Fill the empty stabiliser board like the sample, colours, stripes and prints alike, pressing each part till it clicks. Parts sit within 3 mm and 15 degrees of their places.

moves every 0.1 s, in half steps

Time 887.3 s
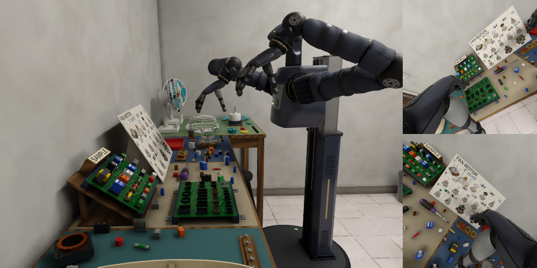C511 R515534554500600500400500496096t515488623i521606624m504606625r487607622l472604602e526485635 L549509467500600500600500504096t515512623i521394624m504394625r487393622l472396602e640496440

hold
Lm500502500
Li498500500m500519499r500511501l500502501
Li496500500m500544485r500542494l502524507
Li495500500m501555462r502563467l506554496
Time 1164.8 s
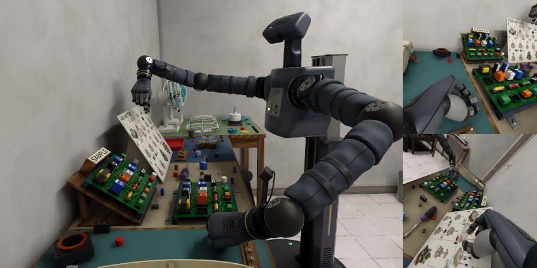C511 R446529534500600500498500400008t515531624i515563626m507544574r490540566l479539559e503504603 L514592403497571571600507497006t520468625i516440626m507455564r490457557l478459551e602524394

Lt497503500m500503505r500500504
Lt496502500i499494500m500502505r500501504l501502504
Lt495501500m500500503l501501505
Lt494501500m500500502r500502504
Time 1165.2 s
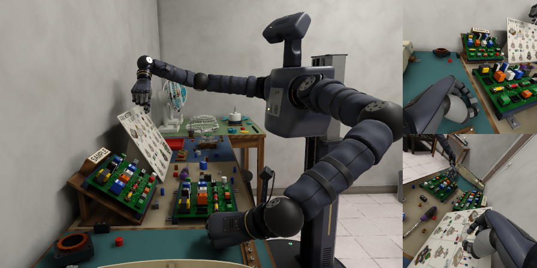C511 R446529534500600500498500400008t515531624i515563626m507544574r490540566l479539559e503504603 L514592403497571571600507497011t519470625i515433626m507457569r490458561l479461556e602523394

L501500498t494501500i500502500m500500502r500501504
L501498498498500499500t493501500i500503500r500501503l500500502
L500490500487502501500m500500502r500500502
L499480502475504501500t494502500m500500502
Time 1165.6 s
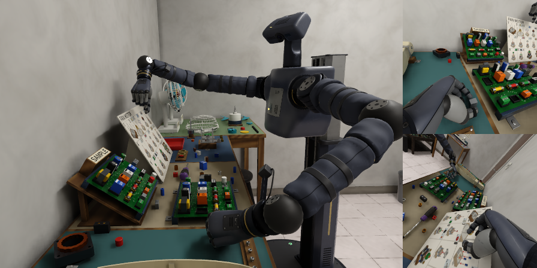C511 R446529534500600500498500400008t515531624i515563626m507544574r490540566l479539559e503504603 L514591403498572569600506497010t516470625i515434626m507457571r490460565l479461559e603522394

L501474504467506499500m500500502r500500501
L500472506465506498500t502501500m499500502
L498472506466506501500
L499474504466506501500t503500500m500499501
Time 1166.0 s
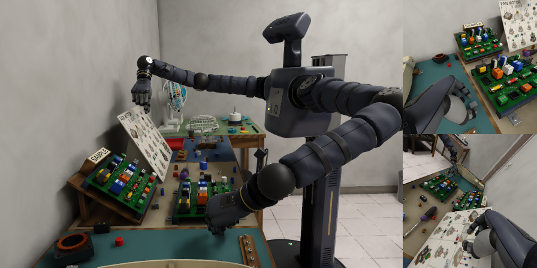C511 R446529534500600500498500400008t515531624i515563626m507544574r490540566l479539559e503504603 L514586403501588547599504490011t513472625i515435626m506457573r490460566l479461560e609516394

L499476504466506501500m500499501
L499474504466506501500
L499486502466506501500
L498504501466506503500
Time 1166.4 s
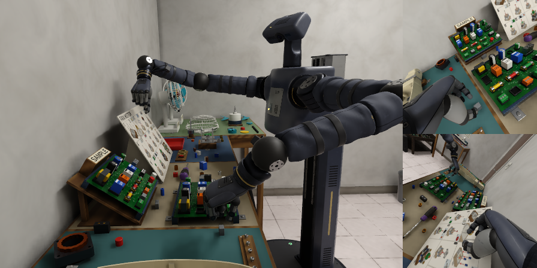C511 R446529534500600500498500400008t515531624i515563626m507544574r490540566l479539559e503504603 L514582403502597523599501485011t515472625i515435626m506456574r490460566l479461560e612512394

L498516501468506503500
L499520502468506503500
L499514502479504502500
L499504502491500502500
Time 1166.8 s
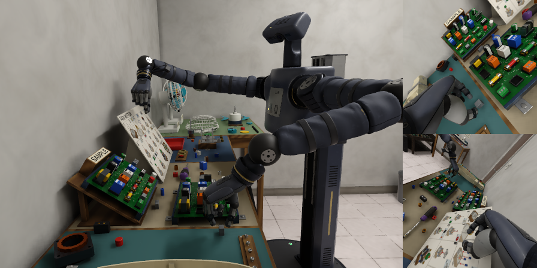C511 R446529534500600500498500400008t515531624i515563626m507544574r490540566l479539559e503504603 L514585402500600501598500481011t515472625i515435626m506456574r490460566l479461560e612512394

hold
hold
L503504503500492500500e498488499
L504506507500484500500
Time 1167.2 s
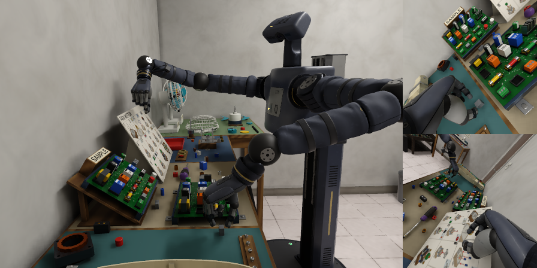C511 R446529534500600500498500400008t515531624i515563626m507544574r490540566l479539559e503503604 L514585403500600500599500484011t515472625i515435626m506456574r490460566l479461560e612511394

L505506510500482500500
L504508509500482500500
L501512504500488500500
L501518502t500495500i500505500
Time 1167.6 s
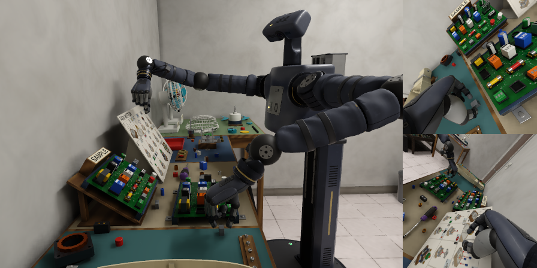C511 R446529534500600500498500400008t515531624i515563626m507544574r490540566l479539559e503503604 L514588404500600500600500496011t515472625i515435626m506456574r490460566l479461560e612510394

L502516501t500494500
L500510500i501506500
L500506500t501495500i501506500
Lt501495500i501506500
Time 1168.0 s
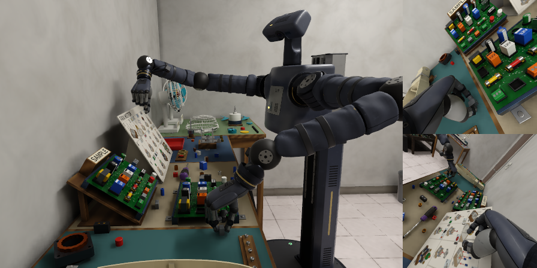C511 R446529534500600500498500400008t515531624i515563626m507544574r490540566l479539559e503503604 L514590404500600500600500496003t515466625i516441626m506456574r490460566l479461560e612511394

Lt500497499i500503499
Lt501493497i501507497m500500498r500500499l500500499
L500498500t501489496i502511495m500500497r500500497l501500497
L499484502t501490497i502510497m500500497
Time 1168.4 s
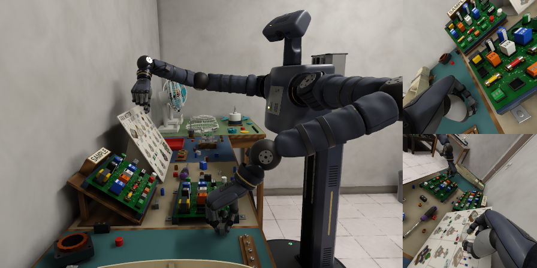C511 R446529534500600500498500400008t515531624i515563626m507544574r490540566l479539559e503503604 L515590404500600500600500496001t515465624i516442625m506456573r490460565l479461559e612511394

L501466504t501491497i501508497m500500497r500500497
L504450509t501492498m500500497r500500497l501500497
L505438520m500500497
L512440545500498500500t501493498i501507498m500500497r500500497
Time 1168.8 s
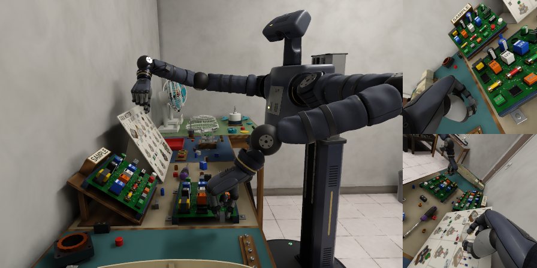C511 R446529534500600500498500400008t515531624i515563626m507544574r490540566l479539559e503503604 L515580407500600500600500496002t515466624i516442625m506456569r490460561l480461555e615507394

L518452568m500500497r500500497l500500498
L523474581m500500497
L523498586m500500497r499499498l500499499
L519518572l500499499
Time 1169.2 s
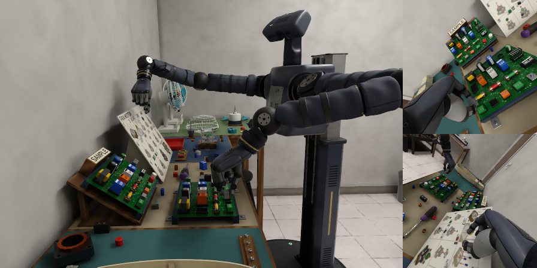C511 R446529534500600500498500400008t515531624i515563626m507544574r490540566l479539559e503503604 L520574424500600500600500497002t515466624i516442625m506456565r490460558l479461553e617505395

L512528551r499498499
L506530529502498499500l500499499
L503528511
L503516505500500500500
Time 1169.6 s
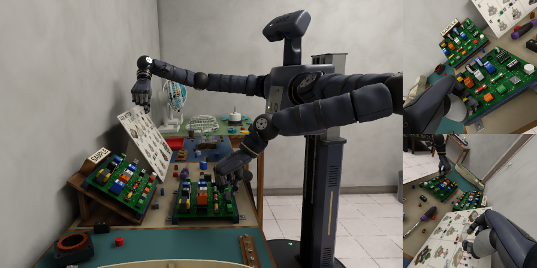C511 R446529534500600500498500400008t515531624i515563626m507544574r490540566l479539559e503503604 L521580431500600501600500498002t515466624i516442625m506456565r490458557l478459552e614508394

L502504501
L500500500
hold
L500500500500498500500t501490497i502510497l500500501
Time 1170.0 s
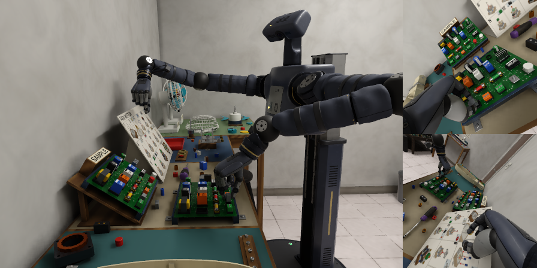C511 R446529534500600500498500400008t515531624i515563626m507544574r490540566l479539559e503503604 L521581431500600500600500498002t515465624i516442625m506456564r490458557l478459552e614508394

L500506500500492500500t503479492i504520491m500500501r500500501
L500510500498488499500t504468485i506531484
L500508500500492500500t505466483i505533481m500500499r500499499l501500499
L500508500
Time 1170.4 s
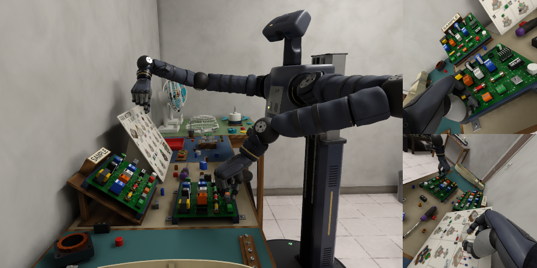C511 R446529534500600500498500400008t515531624i515563626m507544574r490540566l479539559e503503604 L521582431500600500600500504000t512464623i517443625m506456565r490458557l478459552e613509394

L500514500t508467484m500499498l500499499
L500518500498504499500t509467484r500499499l500499499
L501522498498512499500i506532482
L501526498500516500500
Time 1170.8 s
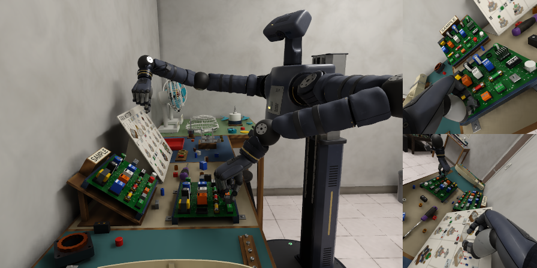C511 R446529534500600500498500400008t515531624i515563626m507544574r490540566l479539559e503503604 L521583431499600499600501499000t511464623i517444625m506455563r490457556l478458551e613509394

L503534497501518498500t508467484
L503540497501516496500
L504540495501510496500
hold
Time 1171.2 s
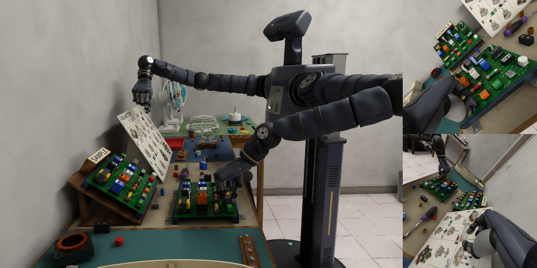C511 R446529535500600500498500400008t515531624i515563626m507544574r490540566l479539559e503503604 L521584432497600499599503489000t511465624i516444624m506455563r490457556l478458551e613509394

hold
hold
L503524497502490494500t508464482i507533481
L503518497502482494500
L503518497501480496500
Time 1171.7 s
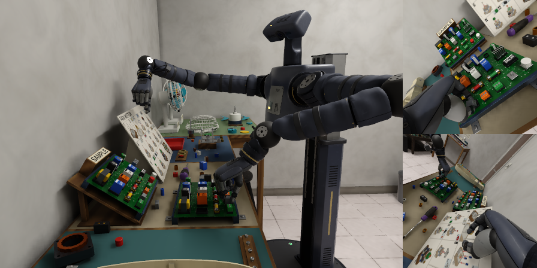C511 R446529534500600500498500400008t515531624i515563626m507544574r490540566l479539559e503503604 L521584432499600499600501496000t511464623i516444624m506455563r490457556l478458551e613509394

L503522497501480496500t509464481
L503530497501482496500
L504536495501486498500
L505536495501492496500
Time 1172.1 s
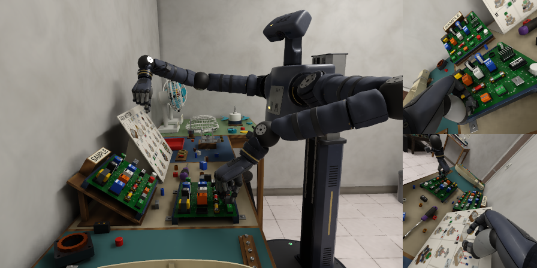C511 R446529535500600500498500400008t515531624i515563626m507544574r490540566l479539559e503503604 L521584432497600499600503509000t509464623i517445624m506455563r490457556l478458551e611511394

hold
hold
hold
L504512495500514494500t511466484i506531482
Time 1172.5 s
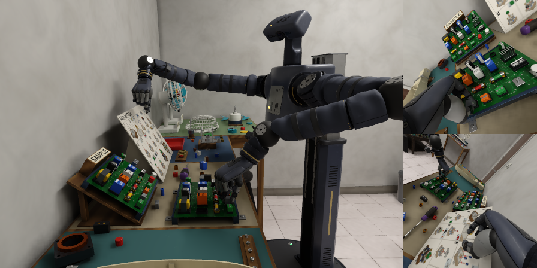C511 R446529535500600500498500400008t515531624i515563626m507544574r490540566l479539559e503503604 L521584432498600499599502510000t508464623i517445624m506455563r490457556l478458551e611511394

L504492495500524494500t511468486i506529484
L501480496501518498500t509470487i505529485
L502472499t509470487i505527486
L503480503t510471488i505526487
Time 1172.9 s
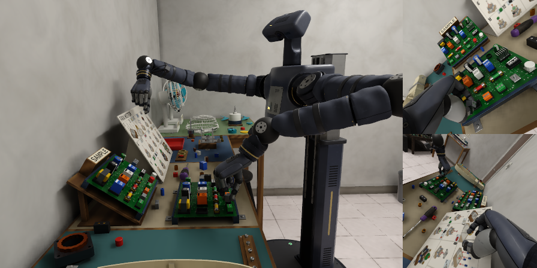C511 R446529534500600500498500400008t515531624i515563626m507544574r490540566l479539559e503503604 L521581431500600500600500498000t507464623i517445624m506455563r490457556l478458551e614508394

Lt511472488i504525487
Lt512473489
hold
hold
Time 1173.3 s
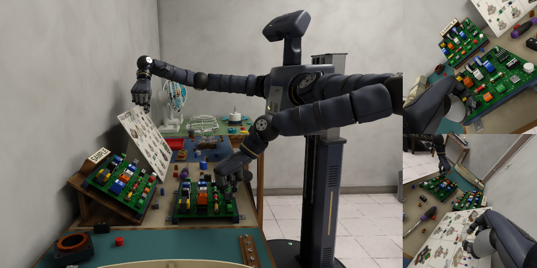C511 R446529534500600500498500400008t515531624i515563626m507544574r490540566l479539559e503503604 L521580431500600500600500498000t507463623i517445625m506455563r490457556l478458551e614508394

hold
L499500502501488502500t513468485i505529484
L499502502503476503500t513467484i505530483
L499504502503474503500t514467484
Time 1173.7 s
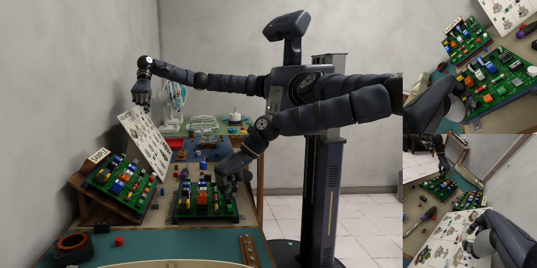C511 R446529534500600500498500400008t515531624i515563626m507544574r490540566l479539559e503503604 L521580432499600500600501504000t507463623i517445625m506455563r490457556l478458551e613508394

L499504502503474503500
L499504504503472503500
L499504504503474503500
L500506500501478502500
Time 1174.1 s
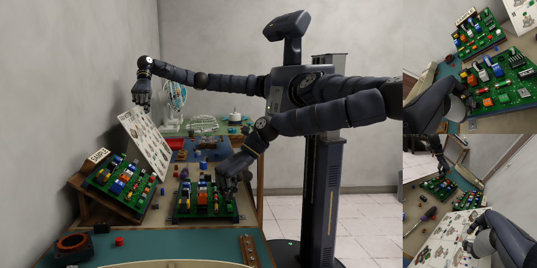C511 R446529534500600500498500400008t515531624i515563626m507544574r490540566l479539559e503503604 L521581432496600503596503527000t506463623i517445625m506455563r490457556l478458551e611511394

L502510501500482500500
L501510502500490500500
L500508500
L500508500
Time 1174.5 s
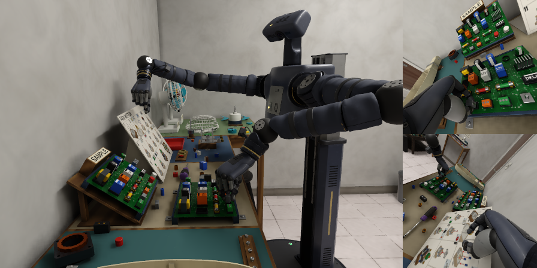C511 R446529534500600500498500400008t515531624i515563626m507544574r490540566l479539559e503503604 L521583432495600503593504535000t506463623i517445625m506455563r490457556l478458551e610513394

L500508500
L500514500t515467484
L502518501500504500500
L502520501501512498500
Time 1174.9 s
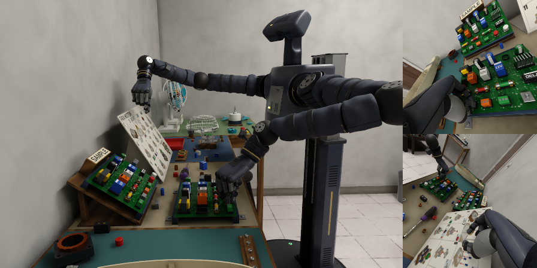C511 R446529534500600500498500400008t515531624i515563626m507544574r490540566l479539559e503503604 L521584432494600502594505534000t506463623i517445624m506455563r490457556l478458551e610513394

L502526501501518498500
L502532499501518498500t512467484
L504540499501516496500
L504540499
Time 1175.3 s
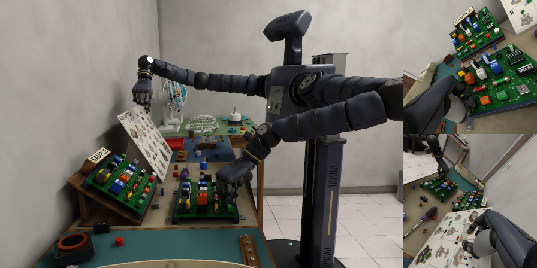C511 R447529534500600500498500400008t515531624i515563626m507544574r490540566l479539559e503503604 L521585432494600502597506522000t506464623i517446624m506455563r490457556l478458551e611511394

L504538499502504494500
hold
hold
L502514499504496495500
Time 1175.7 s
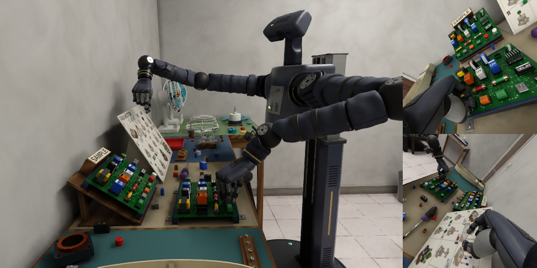C511 R447529535500600500498500400008t515531624i515563626m507544574r490540566l479539559e503503604 L521585432494600502598506521000t506464622i517445624m506455563r490457556l478458551e611511394

L501496498504492495500
L500494500
L502494501500498500500
hold
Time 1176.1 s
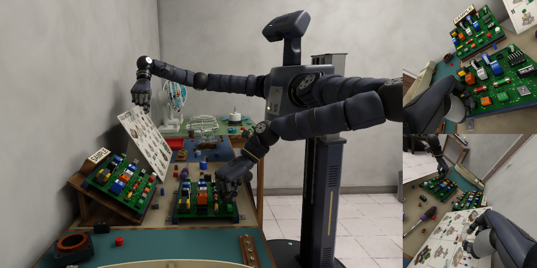C511 R445530534500600500498500400008t515531624i515563626m507544574r490540566l479539559e503503604 L521584432496600503597503524000t504462622i517446624m506455563r490457556l478458551e611511394

Lt517469486
Lt519472488i505527484
L498498499t519475490i504524486
L500496500t519476491i504523487
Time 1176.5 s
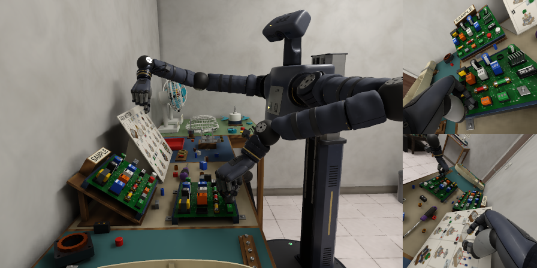C511 R446529534500600500498500400008t515531624i515563626m507544574r490540566l479539559e503503604 L521583432496600503597503525000t498458619i518450623m506455563r490457556l478458551e611511394

Lt519477492i504522488
Li504521489
L500498500t519477493
Li504521489
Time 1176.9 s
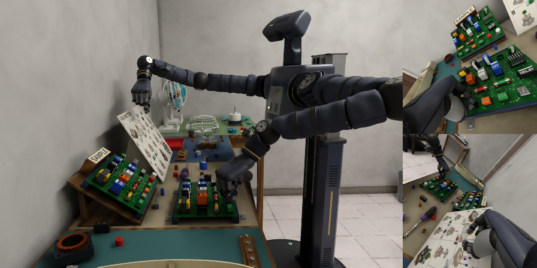C511 R446529534500600500498500400008t515531624i515563626m507544574r490540566l479539559e503503604 L521583432496600503597503525000t498459620i517450624m506455563r490457556l478458551e612511394

Lt519478493i504520490
L500496500t519480494i504519491
L500494500t518481495i503518492
Lt518482495i503517492
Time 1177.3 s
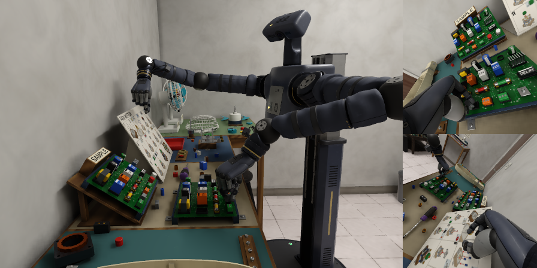C511 R446529534500600500498500400008t515531624i515563626m507544574r490540566l479539559e503503604 L521582432496600503597504525000t498459621i517449624m506455563r490457556l478458551e612510394

L499498502t518482495
Lt518482495i503517492
Lt518482496i503516493
Lt518484496i503515493
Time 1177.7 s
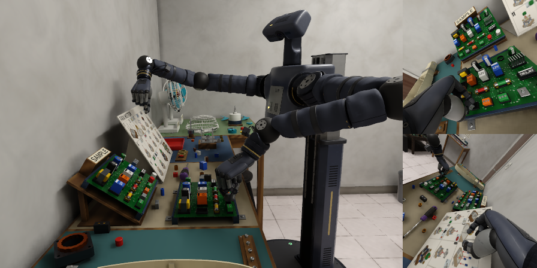C511 R446529534500600500498500400008t515531624i515563626m507544574r490540566l479539559e503503604 L521582432496600503597504525000t498460621i517449624m506455563r490457556l478458551e612510394

L500494500t518485497i503513494
L498488499t517486497i502512495
L498490499t517486498
Lt515487498i500511496
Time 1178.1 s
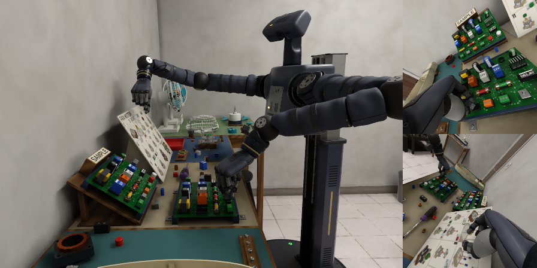C511 R446529534500600500498500400008t515531624i515563626m507544574r490540566l479539559e503503604 L521580432496600503597504525000t501462622i517447625m506455563r490457556l478458551e612510394

hold
Lt513485496i502512495
L499498498t509485496i502513495
L493488488t507486496i502512495
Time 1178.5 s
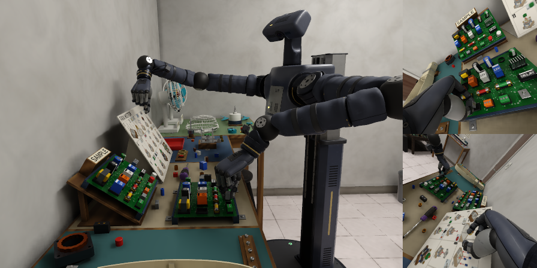C511 R446529534500600500498500400008t515531624i515563626m507544574r490540566l479539559e503503604 L521580432496600503597504525000t506465624i516445626m506455563r490457556l478458551e612510394

L484478475i502512496
L472480452t506487497
L460486435i502511496
L454494422t506488497
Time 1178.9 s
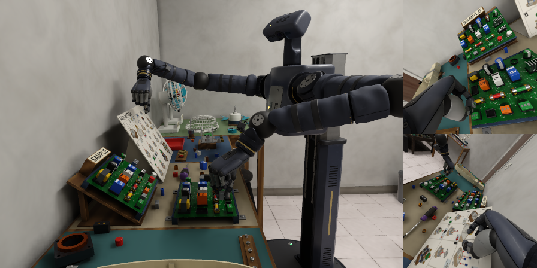C511 R446529534500600500498500400008t515531624i515563626m507544574r490540566l479539559e503503604 L515576422496600503597503525000t505464624i517445626m506455563r490457556l478458551e612509394

L451500417
L453510418
L455522425
L465538440
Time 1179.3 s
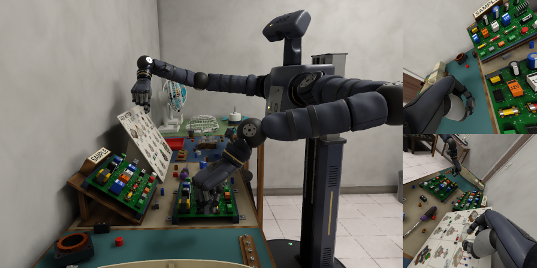C511 R446529534500600500498500400008t515531624i515563626m507544574r490540566l479539559e503503604 L504578404496600503597503525000t505464624i518445626m506455563r490457556l478458551e607514394

L477550458
L488548478
L496536493
L498518499
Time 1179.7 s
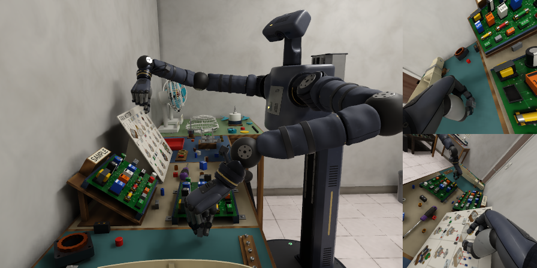C511 R446529534500600500498500400008t515531624i515563626m507544574r490540566l479539559e503503604 L501588398496600503597503525000t505464624i518445626m506455563r490457556l478458551e604519394

L500506500
hold
hold
L502506501t506489498i500509497
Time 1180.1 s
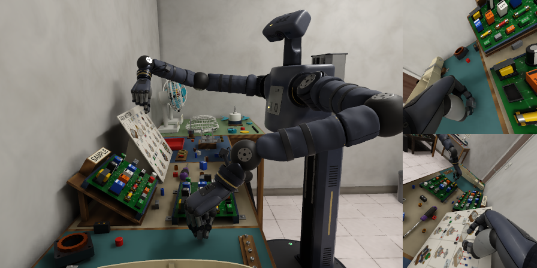C511 R446529534500600500498500400008t515531624i515563626m507544574r490540566l479539559e503503604 L501589398496600503597504525000t505464624i517445626m506455563r490457556l478458551e603519394

L502510501t507490498i500508497
L500510500t507491498m500501501r500501501l501501501
L500506500i501508497m500501502
Lt507492499i501508498r500501502l501501502
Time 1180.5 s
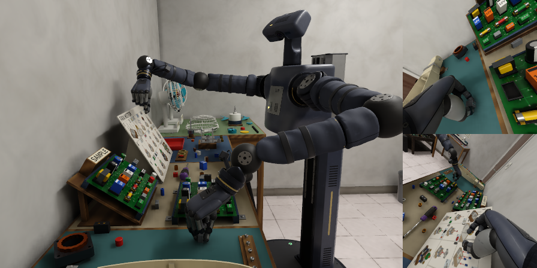C511 R446529534500600500498500400008t515531624i515563626m507544574r490540566l479539559e503503604 L501591398496600503597504525000t506465624i516444626m506456564r490458557l479459552e603520394

L500500500i501507498m500500502
Lm500500502r500500502
Ll500500501
hold
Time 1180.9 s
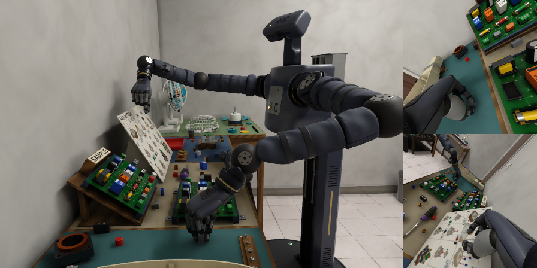C511 R446529534500600500498500400008t515531624i515563626m507544574r490540566l479539559e503503604 L501591398496600503597504525001t508466625i516444626m506456567r490458559l479459554e603520394

Lm500500501
Lt504494498i501505498
Lt501498500i500502500
Lt500501500i500499500m500500499
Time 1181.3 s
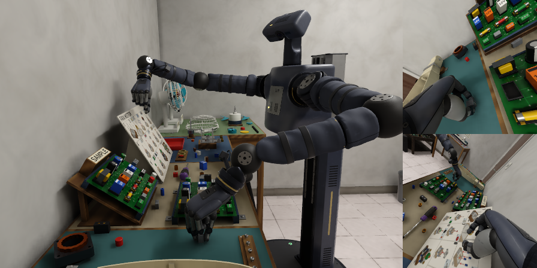C511 R446529534500600500498500400008t515531624i515563626m507544574r490540566l479539559e503503604 L501591398496600503597504525002t508466625i516442627m506456567r490458559l478459554e603520394

Lt500502500i500498500
Lt500503500i500497499
Lt500504500i499496500
Lt504508499i499492499m500500502r500501503l500501502
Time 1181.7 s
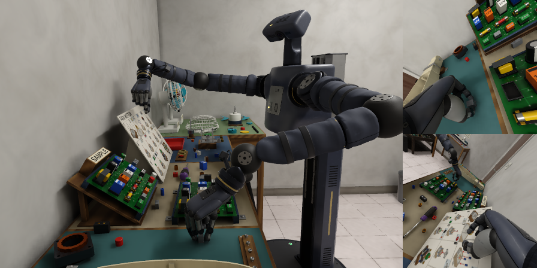C511 R446529534500600500498500400008t515531624i515563626m507544574r490540566l479539559e503503604 L501591398496600503597504525007t508469625i516439626m506456566r490458559l478459554e603520394

Lt507508499r500502503l500501504
Lt506504499i499496499m500500502r500502504
Lt503499500m500500502r500501503l501501503
Lm500500502l501500502
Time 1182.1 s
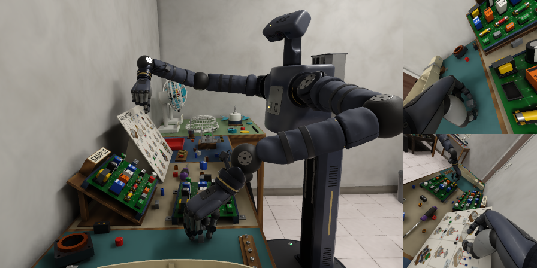C511 R446529534500600500498500400008t515531624i515563626m507544574r490540566l479539559e503503604 L501591398496600503597504525014t514474624i515434625m506456569r490460564l479461558e603520394

L500492500m500500502r500500502
L500484500t501499500m500500502l500500501
L499474502m500500502
L499468502m500500502
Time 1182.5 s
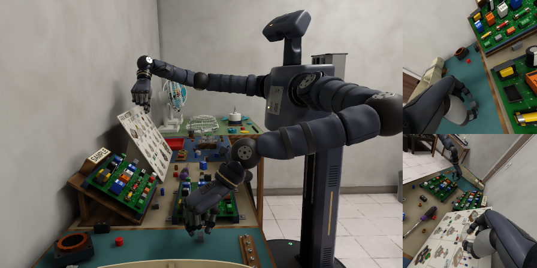C511 R446529534500600500498500400008t515531624i515563626m507544574r490540566l479539559e503503604 L501587398496600503597504525013t515473624i515434625m507456571r490460566l479461559e604519394

L500478500t500499500m500500502
hold
Lm500500502
hold
L501500502498500499500
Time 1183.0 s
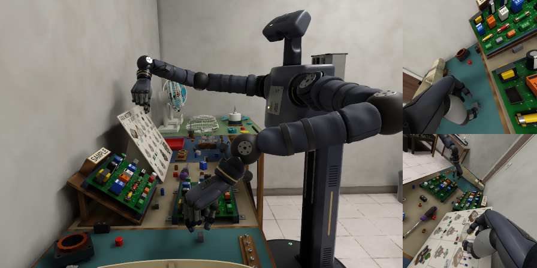C511 R446529534500600500498500400008t515531624i515563626m507544574r490540566l479539559e503503604 L501585398496600503597504525012t515472624i515434625m507456574r490460566l479461560e604518394

L500500506487504496500
L499498510473508492500e484504499
L499498512465508490500t500496499i500504499m500500499r500499499l500500499
L499498510465508492500t500499500i500502500m499500500r500500501l501500500
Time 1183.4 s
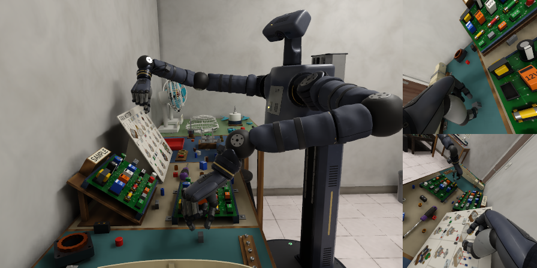C511 R446529534500600500498500400008t515531624i515563626m507544574r490540566l479539559e503503604 L501585399501598482598502519010t515470624i515435625m507456574r490460565l478461559e601519394

L501502513465508492500t500497499i500503499m500500499r500499500l500500499
L501502513465508492500t500498500i500502500m500500497r500500498l500500498
L501502513464508494500t500500501i500501500m500500501r499500500l500500501
L501502513464508494500t500499500i500502500m500500499r500500499l500500499
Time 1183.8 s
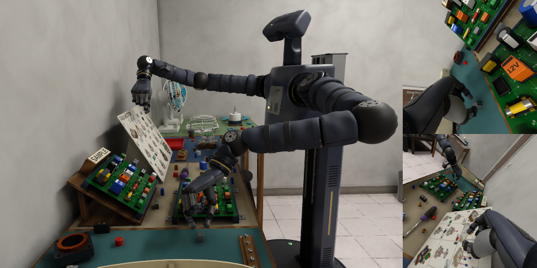C511 R446529534500600500498500400008t515531624i515563626m507544574r490540566l479539559e503503604 L501585401504590456599501512008t515469624i515437625m506456573r490460565l479461559e597523394

L501504513466508495500t500502501i500498501m500500502r500500502l500500501
L501504511466508496500t500502500
L501502511464510496500
L501502511466508496500
